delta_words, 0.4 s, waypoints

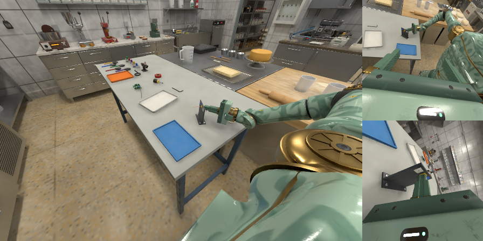R 132 385 534, -84 9 53, 2 -98 20, 0. L -285 22 151, 79 50 36, 44 -5 -90, 110. Camera 473, 0 67 75, 100 0 0

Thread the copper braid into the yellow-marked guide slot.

R open 2
